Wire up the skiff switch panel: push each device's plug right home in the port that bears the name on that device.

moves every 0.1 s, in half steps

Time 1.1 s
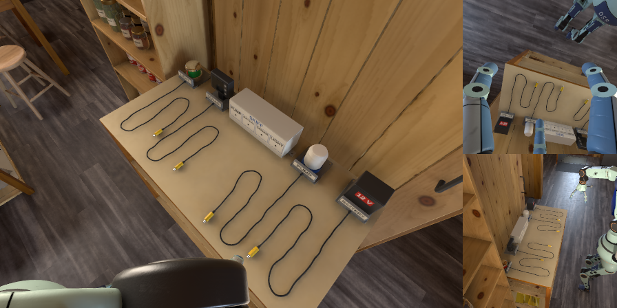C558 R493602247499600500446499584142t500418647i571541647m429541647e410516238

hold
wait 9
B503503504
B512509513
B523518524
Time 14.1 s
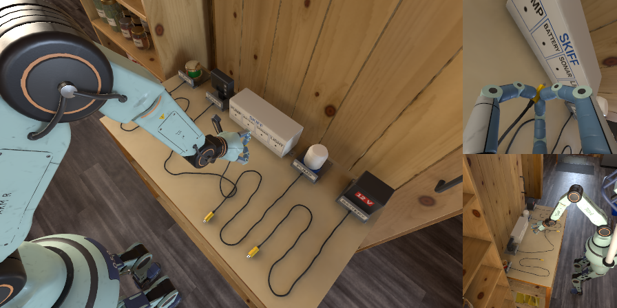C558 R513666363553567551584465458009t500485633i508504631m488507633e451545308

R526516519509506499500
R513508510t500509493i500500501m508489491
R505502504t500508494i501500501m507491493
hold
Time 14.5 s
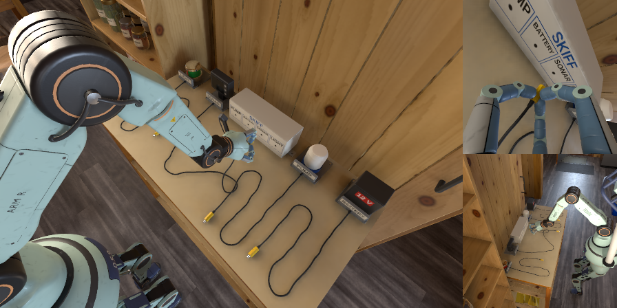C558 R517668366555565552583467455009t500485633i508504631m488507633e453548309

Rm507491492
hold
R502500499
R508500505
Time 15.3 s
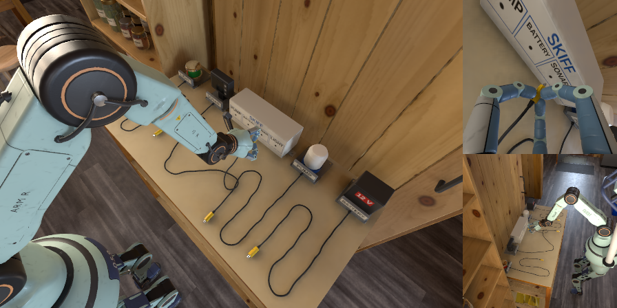C558 R521668368555566552583467455010t500485633i509505632m488507633e454550310

R515500512
R512500512
R509500506
R508502505
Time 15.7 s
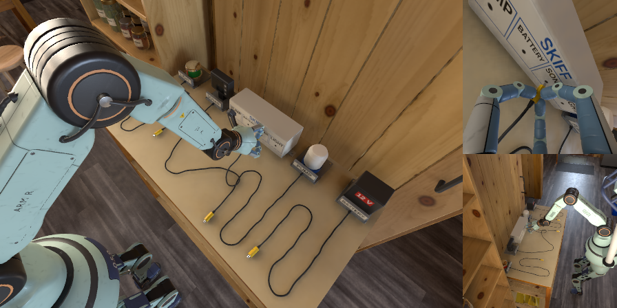C558 R523668370555567551583467454010t500485633i509505632m488507633e455551311

R507500507
R506498506506500494500
R505498504513500487500t500509493m508491492
R505500504519500481500t500508494m507491493
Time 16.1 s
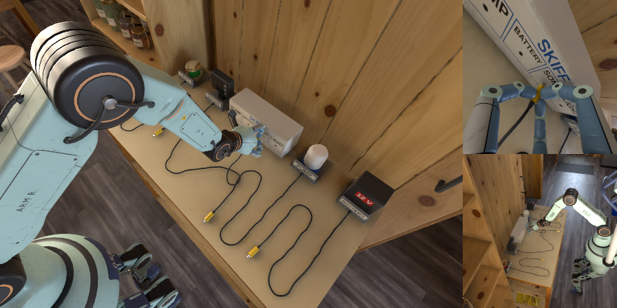C558 R524668371557562554581465453010t500485632i509504632m488507632e456553312

R503500505521500477500t500508495i493497493m508492493
R504500507523500476500i492496493m509491493
R506500506523500476500t500509494i494498495m510489491
R505500504516500483500i497499499
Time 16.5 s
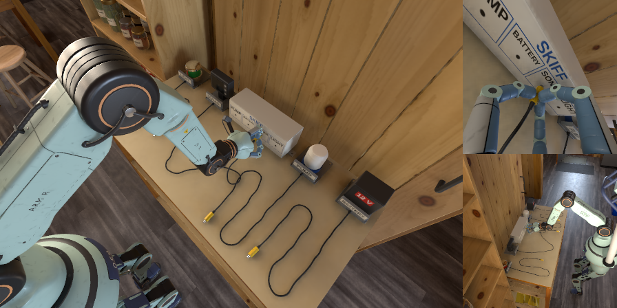C558 R525668372565545561576461448008t500485632i506503629m487507632e459560314

R505498504508500490500t500510493i499499499
Ri499499500
hold
hold
Rt500506496i500499500m506494495
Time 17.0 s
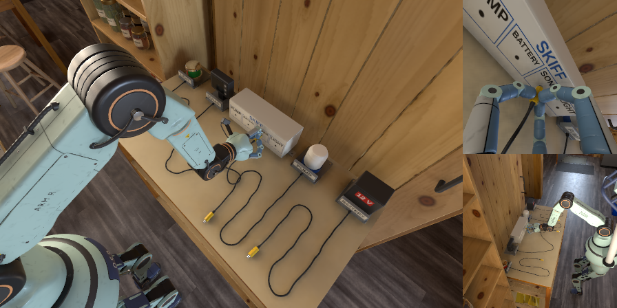C558 R525668372567538563574459446008t500485632i506503629m487507632e460562315

R504498502t500501500i499500500m501499500
R503500501t500498500i502501500m498501500
R501500502t500496500i504502500m496502500
R500502500t500494500i509505501m495503500
R496502498t500495500i509506503m495503500
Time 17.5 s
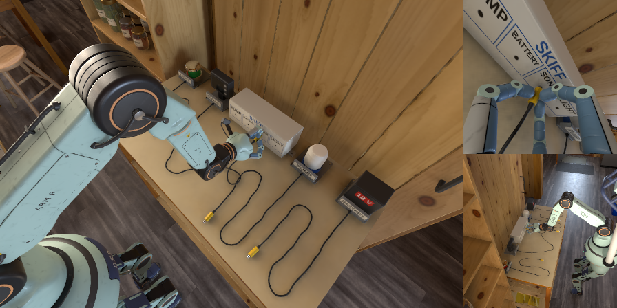C558 R525668372568538563573459446016t500481632i509505629m484508632e460562315

R495502496498498497500t500498500i508505503m498502500
R494504494499496494500t500501500
R493506493499496494500t500501500
R490506492498496492500t500506500i497498501m504498500
